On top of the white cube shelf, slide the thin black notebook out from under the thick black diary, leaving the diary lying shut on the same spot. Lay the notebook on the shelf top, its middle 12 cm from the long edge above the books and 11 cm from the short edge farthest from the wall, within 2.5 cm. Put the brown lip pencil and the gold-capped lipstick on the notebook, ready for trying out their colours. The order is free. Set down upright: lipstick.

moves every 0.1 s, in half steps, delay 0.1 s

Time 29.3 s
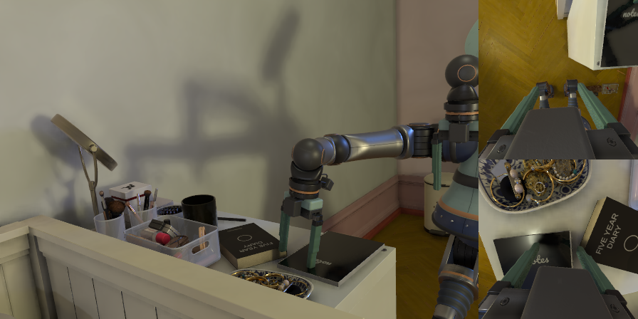C512 R524605466484599502441489580077e559558530 L608570455500600500424500565080e675522433

R496526505
R497516505
R498496504
R498476504
R496458505
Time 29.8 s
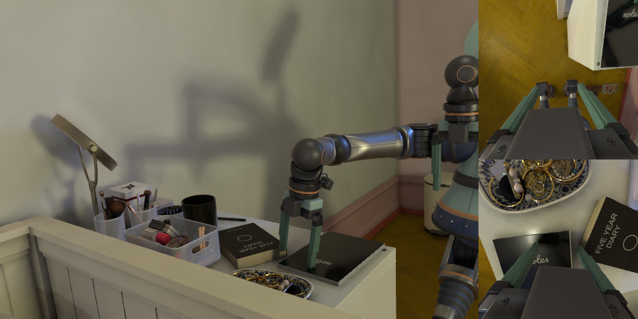C512 R523604466484599505441486580078e559557528 L608571455500600500424500565080e675522433

R491454509501498503492
R476468522496498503500
R461482535492498503500
R450492545488496501500
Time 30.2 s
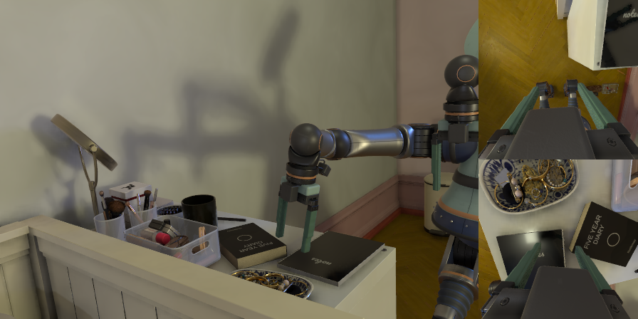C512 R520596470482598504441486580070e558554532 L608570455500600500424500565080e675522433

R443498550487494500500
R441502554486496502500e486502557
R440502556488496503500
R444502553488496503500
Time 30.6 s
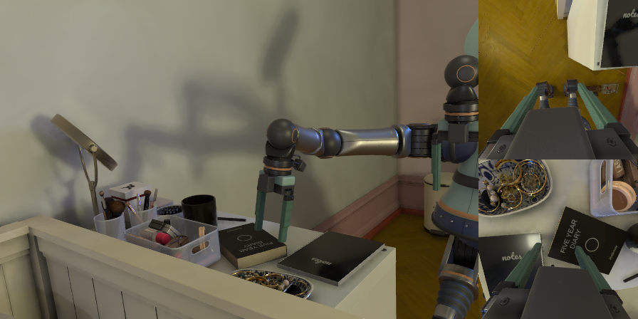C512 R507595481481598493438494578070e555555544 L608570455500600500424500565080e675522433

R445504549488496501500
R456512541490496502500
R469520527493498501500
R483528516
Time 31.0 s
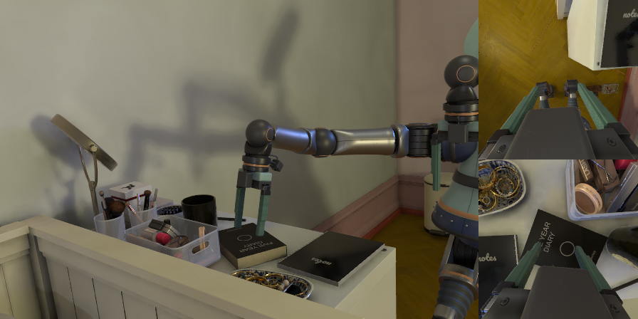C512 R496597490480597484436499577070e555557551 L608570455500600500424500565080e675522433

R495532506
R500528500499500502500
R500524500
R505526504500504500500
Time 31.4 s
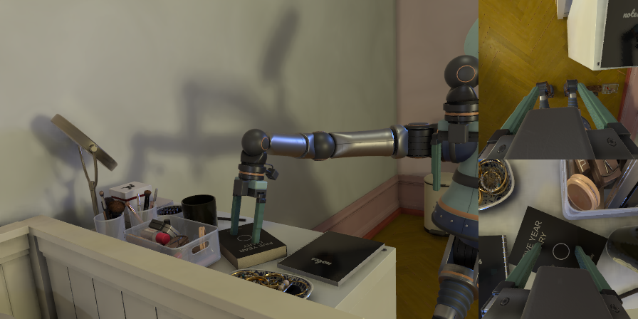C512 R495601492480596483436500577070e554559553 L608570455500600500424500565080e675521433

R509530509503508499500
R513532515504512495500
R516532519504512495500
R513528515504510495500
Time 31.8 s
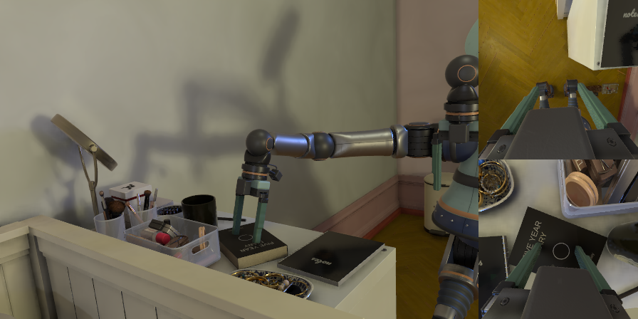C512 R496601493477596482440500580070e554560557 L608570455500600500424500565080e675522433

R507524512
R503514508
R503502508
R502484505
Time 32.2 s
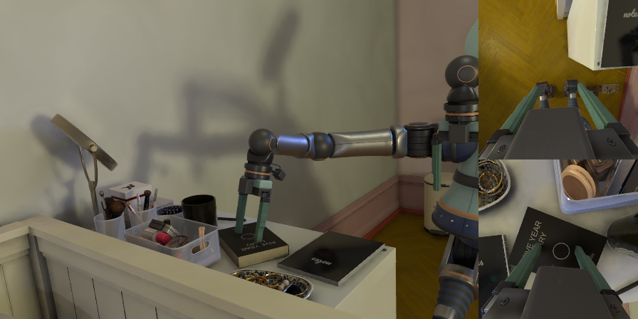C512 R497601494478596484442500582070e554560557 L608570455500600500424500565080e675522433

R501468503
R500466500
R500474500
R501486498
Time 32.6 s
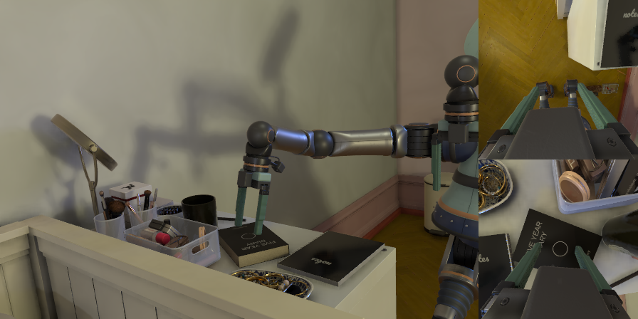C512 R497596495479597485443500582070e554558556 L608570455500600500424500565080e675522433

hold
hold
hold
R497498510499500502464e499494511
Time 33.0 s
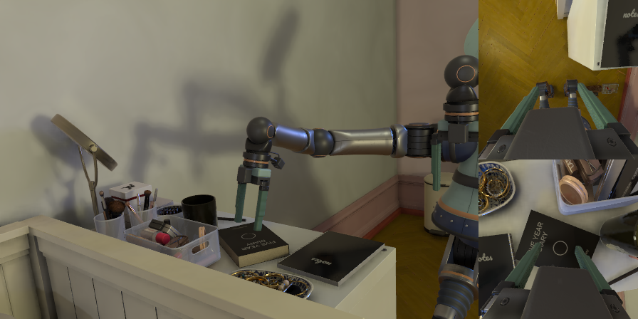C512 R497594494479597485443500582070e554557555 L608570455500600500424500565080e675522433

R496498522496498503500e502496532
R494496541496494505500
R491494560494492508500
R489492574491490509500
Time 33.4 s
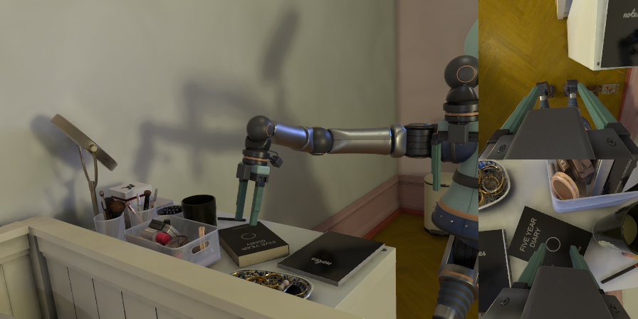C512 R496593503475595481440500580039e555557566 L608570455500600500424500565080e675522433

R486492584489488510500
R485492586489486510500
R481490586489488513500
R472490582490488511500
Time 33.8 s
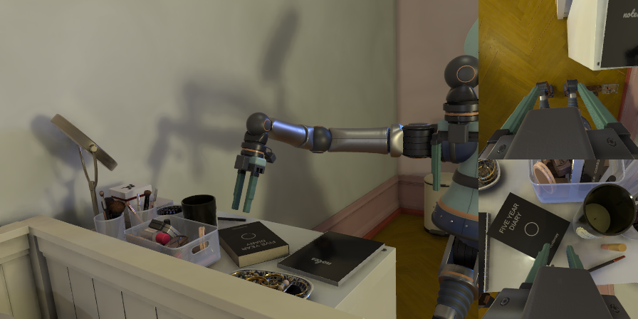C512 R492591522469591471433501574034e561560585 L608570455500600500424500565080e675522433

R464492576490488511500
R450494571490490511500
R443492568490490511500
R445494560491490509500
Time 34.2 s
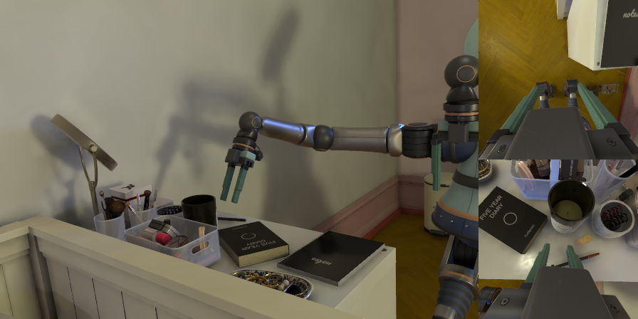C512 R482589538465585461427501568034e563560591 L608570455500600500424500565080e675522433

R452496550494492508500
R467496533497494507500
R480496519497496505500
R490498511
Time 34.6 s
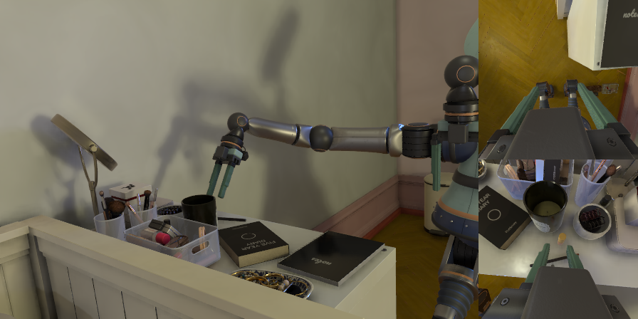C512 R474589546464582456423500564034e562560588 L608570455500600500424500565080e675522433

hold
hold
R496506498
R492512498
R487520494
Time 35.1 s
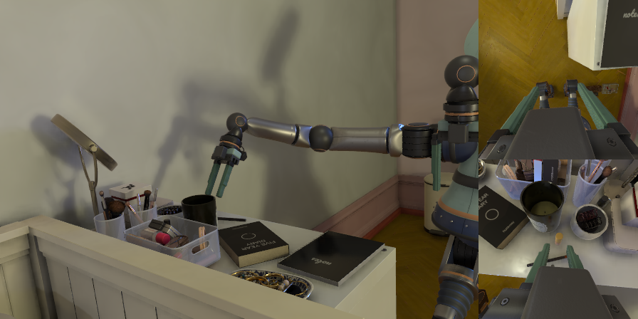C512 R473589546463582456423500564034e562560587 L608570455500600500424500565080e675522433

R483528490
R480534486
R480536486
R483534485
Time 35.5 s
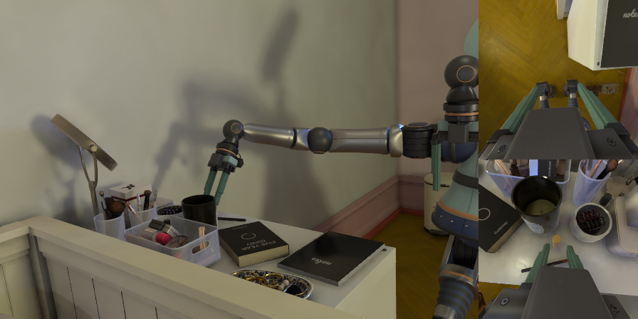C512 R469596543464582456423500564034e559561582 L608570455500600500424500565080e675522433

R485528486
R490522489
R493516492
R495510493
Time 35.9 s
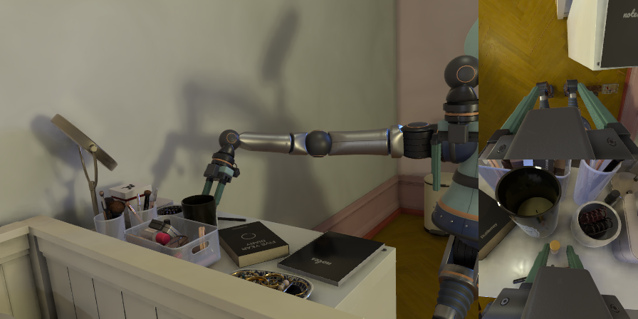C512 R466602541464582456423500564034e558563578 L608570455500600500424500565080e675522433

R497506496
hold
hold
R500500500502500501466
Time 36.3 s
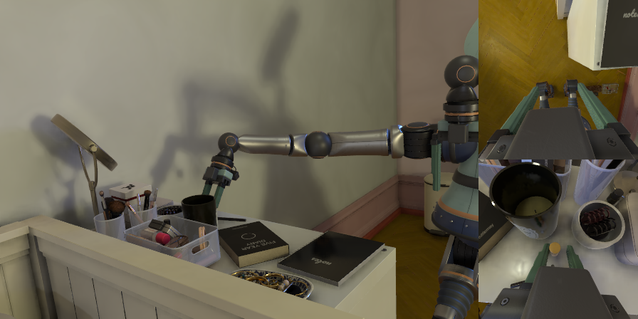C512 R466603540464582456423500564034e558563577 L608570455500600500424500565080e675522433

hold
R500500500
hold
hold
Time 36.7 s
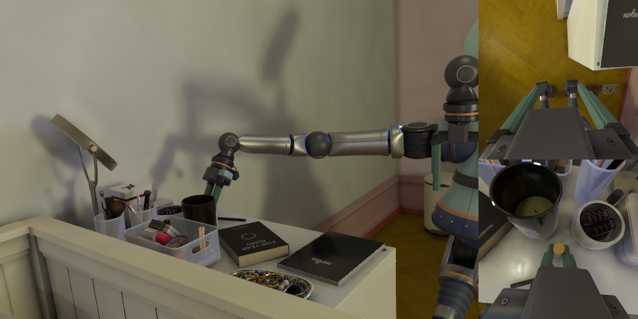C512 R466603540463582456423500564017e558563577 L608570455500600500424500565080e675522433

hold
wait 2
R501494503e501492507
R505486504
R508472511
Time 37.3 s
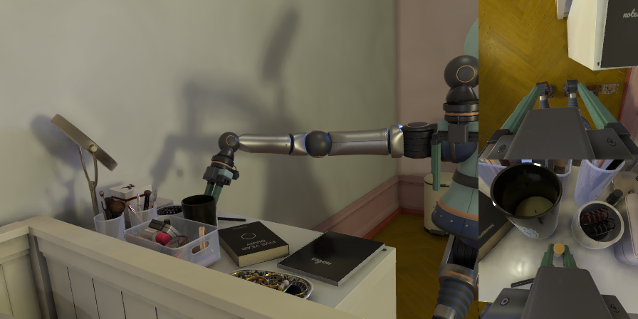C512 R466601540463582456423500564017e558562578 L608570455500600500424500565080e675521433

R514464513498500499500
R523460507
R534462494500502500500
R547472476
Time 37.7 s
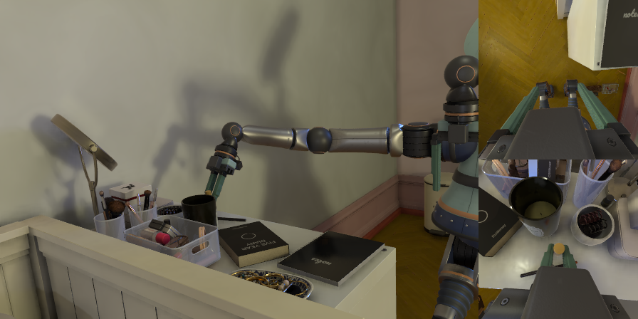C512 R471593541463582456424500565017e561560585 L608570455500600500424500565080e675522433

R560484458500502500500
R570494443498502499500
R575500432499502497500
R577500428499504497500
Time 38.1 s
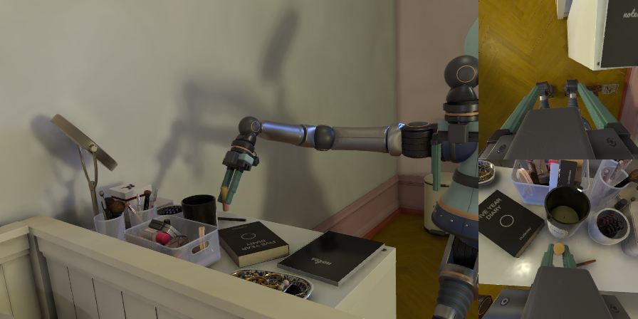C512 R486591530462582457425499566017e566560594 L608570455500600500424500565080e675522433

R579500427
R578500429498502499500
R577500428499504497500
R577500428501504498500
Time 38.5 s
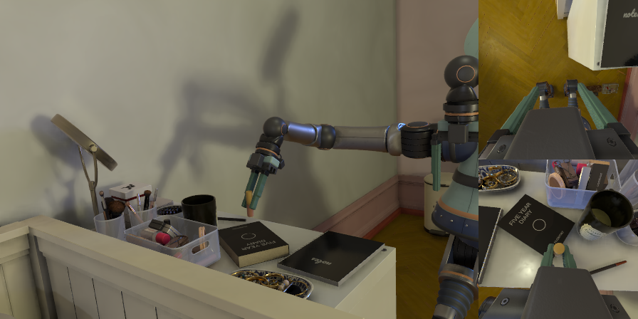C512 R503591515461582458427500569017e567560596 L608570455500600500424500565080e675522433

R577500428500504500500
R578500429
R576500430501504498500e481496466 Le500500500
R576500430501504498500
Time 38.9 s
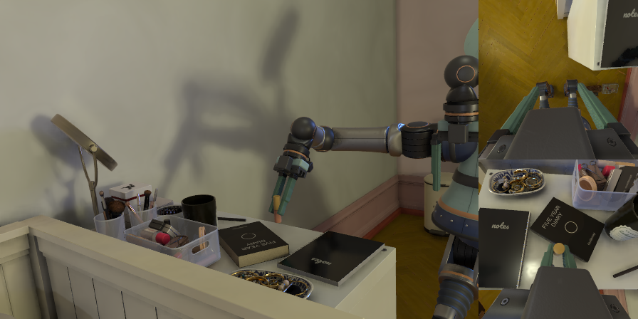C512 R520591500459582460429500571017e563561590 L608570455500600500424500565080e675522433

R576500430500504500500
R575502432500504500500
R576502430498504499500
R571506434
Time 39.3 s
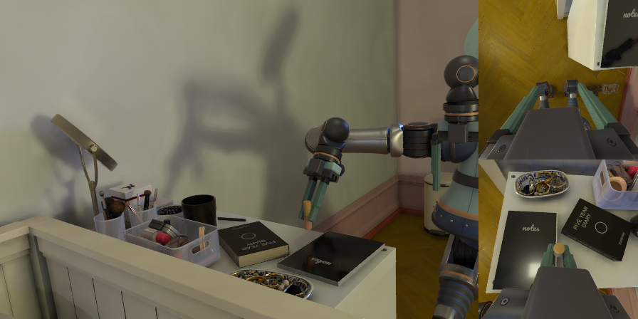C512 R537591485458582461432500573017e558560577 L608570455500600500424500565080e675521433

R569512440501502498500
R560520449501502498500
R549526457500502500500e489502444
R537528469e495502460
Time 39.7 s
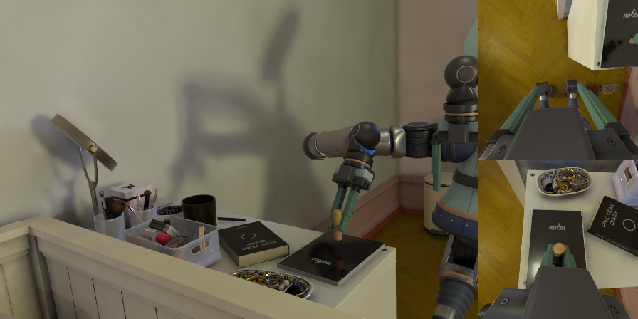C512 R551595473458582462433500574017e555561562 L608570455500600500424500565080e675521433

R526526479
R513522491
R504518495500500500500
R501512498
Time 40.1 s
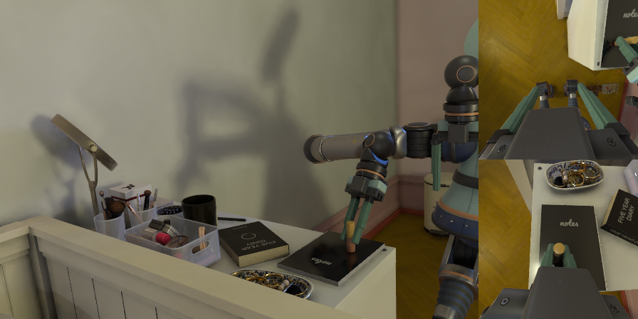C512 R554600470457582461433500574017e554563559 L608570455500600500424500565080e675522433

R500508500
R499510502
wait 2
R500506500
R500502500503500499523
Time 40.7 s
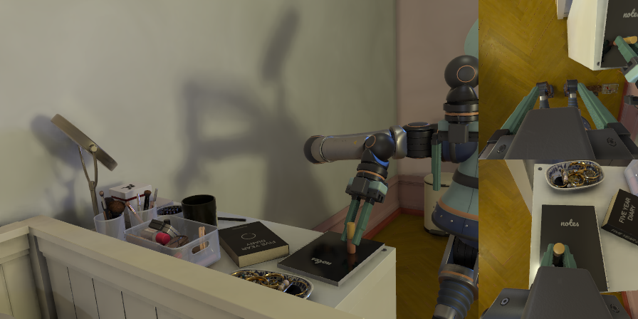C512 R554600470457582461433500575017e554563559 L608570455500600500424500565080e675522433

hold
hold
hold
R500498500
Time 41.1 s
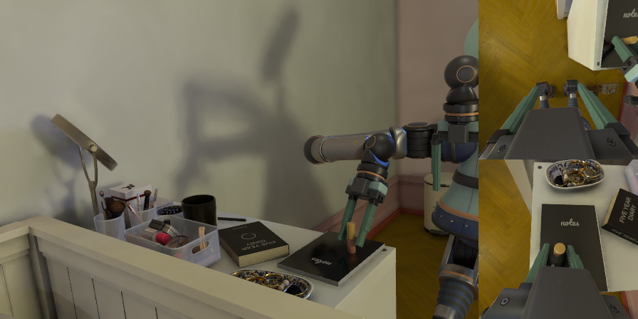C512 R554600470457582462433500575040e554563558 L608570455500600500424500565080e675522433

hold
hold
R503498504
R505492507
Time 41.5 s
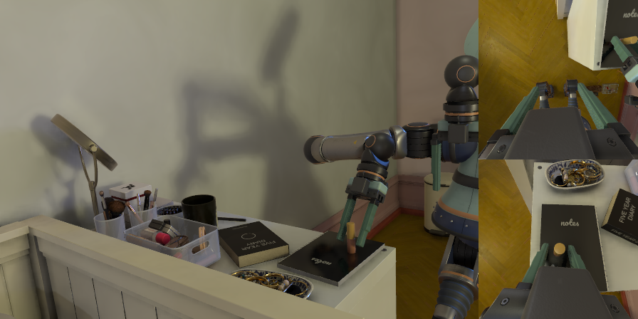C512 R555600470457582462433500575040e554563559 L608570455500600500424500565080e675522433

R511476510
R515460514
R516448519500502500500
R513442524501504498500
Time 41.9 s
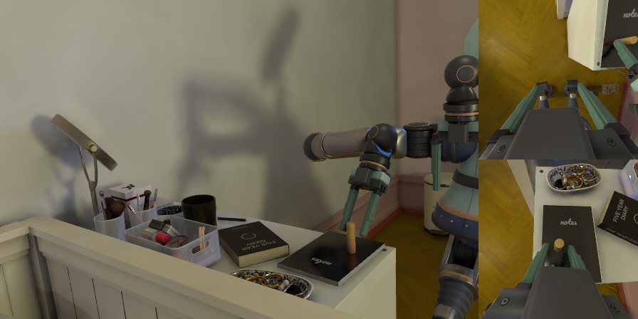C512 R557592473457582462434500575040e554560559 L608570455500600500424500565080e675522433

R498446532502506496500
R479456543500512496500
R456468554501518494500
R436476565503524490486e510490554
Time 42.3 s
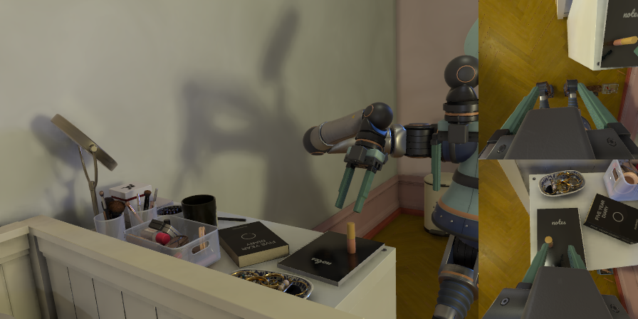C512 R553582483457584466441502580040e555557565 L608570455500600500424500565080e675522433

R423486572502530486500
R417494576502536486500
R415502579503542484500
R415506581502544481500
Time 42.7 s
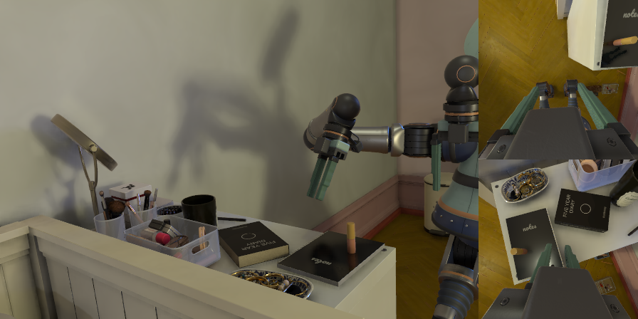C512 R535580499460589479464505593026e558557576 L608570455500600500424500565080e675522433

R413506585502544481500
R413506585503544484500
R414508583505546485500
R417508580503544484500
